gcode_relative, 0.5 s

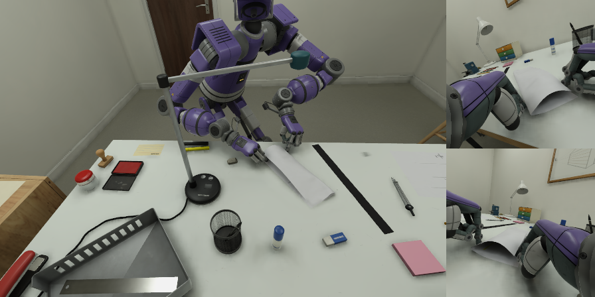R 425 -231 10, 50 41 -76, 86 -18 47, 0, tips 21 44 80, 17 48 125, 6 43 74, -10 41 66. L 446 -119 12, 20 -34 -92, -94 19 -27, 0, tips 21 -44 80, 17 -48 125, 6 -44 74, -10 -40 66. Camera 817 -687 602, -62 42 -66, 61 78 -8

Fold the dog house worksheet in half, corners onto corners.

T2 G91 G1 X-0.4 Y-3.6 Z22.9
